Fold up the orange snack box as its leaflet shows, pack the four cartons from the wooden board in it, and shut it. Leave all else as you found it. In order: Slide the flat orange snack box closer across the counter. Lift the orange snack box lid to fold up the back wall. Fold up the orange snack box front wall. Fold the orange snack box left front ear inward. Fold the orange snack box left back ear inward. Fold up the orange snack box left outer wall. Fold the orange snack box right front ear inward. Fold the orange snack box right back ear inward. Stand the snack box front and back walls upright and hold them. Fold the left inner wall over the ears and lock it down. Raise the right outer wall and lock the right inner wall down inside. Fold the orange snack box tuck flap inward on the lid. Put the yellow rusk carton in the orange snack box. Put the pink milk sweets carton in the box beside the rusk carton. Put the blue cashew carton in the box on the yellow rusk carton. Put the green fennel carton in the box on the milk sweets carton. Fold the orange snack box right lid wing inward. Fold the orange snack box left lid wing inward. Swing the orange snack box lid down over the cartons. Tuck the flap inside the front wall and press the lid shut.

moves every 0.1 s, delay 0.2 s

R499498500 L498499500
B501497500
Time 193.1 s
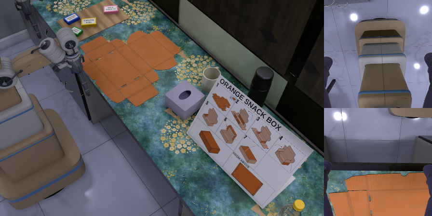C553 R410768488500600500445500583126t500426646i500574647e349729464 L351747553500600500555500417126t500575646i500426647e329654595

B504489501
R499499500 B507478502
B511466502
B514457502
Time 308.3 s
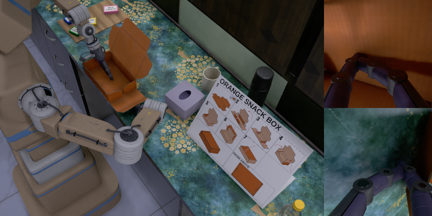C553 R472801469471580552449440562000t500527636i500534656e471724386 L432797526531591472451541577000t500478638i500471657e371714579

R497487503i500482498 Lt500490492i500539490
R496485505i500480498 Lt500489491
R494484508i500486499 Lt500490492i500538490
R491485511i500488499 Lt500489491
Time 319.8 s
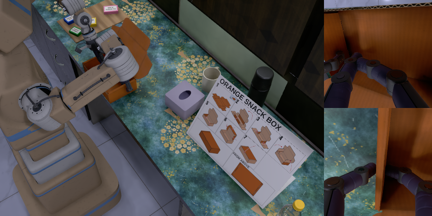C553 R457790498510599507441501581007t500491644i500515643e463698446 L431779520531589466450546574000t500477637i500469657e369705579

L516503460492500498500i500513498e519514484
Ri500496499 L513510468494500498500t500491493
Rt500505498 L510514477t500491493i500514498
L504516489499500499500t500489491
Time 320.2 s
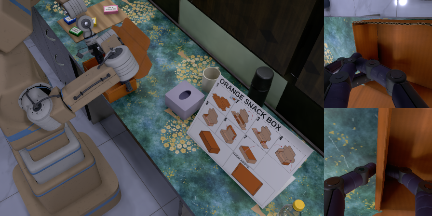C553 R457790498510599507441501581008t500491645i500516644e463698446 L437776502533582454452557567000t500476637i500468657e377709572

L500516498t500493495
L496515503t500492494
L495513505t500493494i500518497
L494515505t500491492i500517498
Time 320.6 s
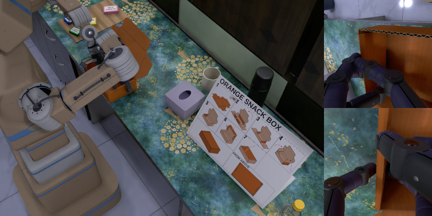C553 R457790498510599507441501581008t500491645i500516643e463698446 L439783498534581453452558566000t500474637i500467656e379713570

L495517505t500495495i500522497
L495520505t500496496i500531495
L495522505i500533496
R499501500 L495522504t500497498i500540495
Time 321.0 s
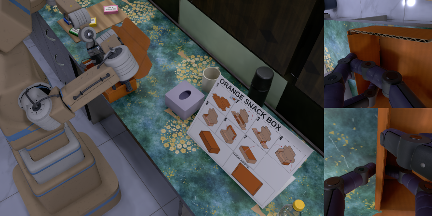C553 R457790498511599507441501581008t500491645i500516643e463698446 L438786500536579451454561564000t500470634i500459656e376717573

L496522504t500499501i500550494
L497519502t500496499i500556494
Lt500496499i500563492
Ri500499500 L497514501t500495498i500565493
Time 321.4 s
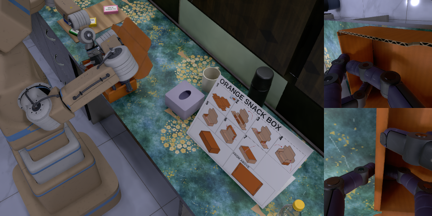C553 R457791497511599506441501581007t500491645i500514643e463698446 L437789501537577448455564563002t500467632i500448655e374720576

Li500563493
Lt500497498i500562493
Ri500498499 Li500565492
Lt500498498i500566491
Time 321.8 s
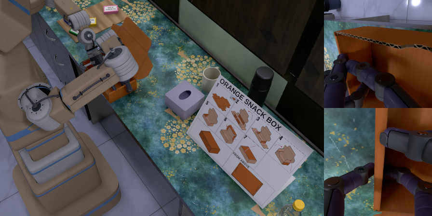C553 R457791497511599506441501581007t500491645i500514643e463698446 L437789501537577448456564563001t500465633i500447655e374721576

Li500567490
Li500567489
Li500568489
R500499499500500500500 Lt500498498i500564490
Li500567488
Rt500508498i500495499 Lt500498498i500569486
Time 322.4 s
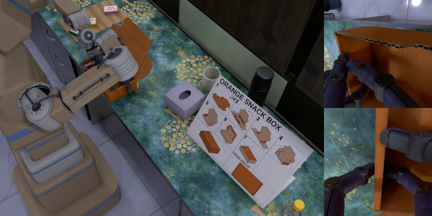C553 R457791497511599506441501581006t500491645i500514643e463698446 L437789501538577448456564562001t500466634i500448656e374721576

hold
R500499499500500500500 Lt500499498i500567487
Ri500494498 Li500569484
Ri500493497 Li500568485
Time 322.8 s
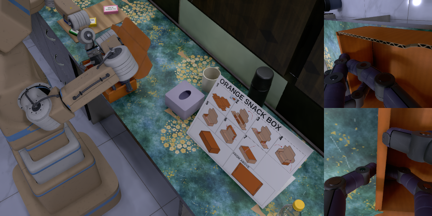C553 R457790497511599506441502581005t500493645i500515644e463698446 L437789501538576447456565562000t500466634i500450656e374721576

Li500569483
R500499499
hold
Rt500507498i500491497 Lt500499499i500569482
hold
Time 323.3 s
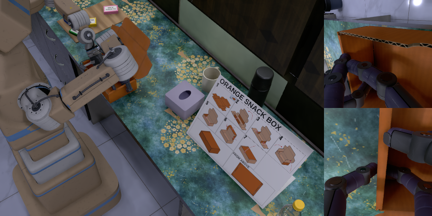C553 R457790497511599506441502581005t500493645i500515644e463698446 L437789501538576447456565562000t500467633i500451656e374721576

hold
Rt500503498i500495498 L498514500
Rt500500499i500499500 L499509498
Rt500498500i500502500 L500506497i500567482
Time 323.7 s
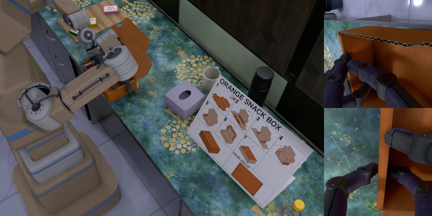C553 R457790497511599506441502581005t500494646i500516644e463698446 L437788501538576447456565562000t500467633i500452656e374721576

Rt500496500i500504500 L500504497t500499499i500565481
Rt500485500i500510500 L500503497i500561482
Rt500481500i500515501 L500502497t500498498i500558482
Ri500510502 L499503499i500552484
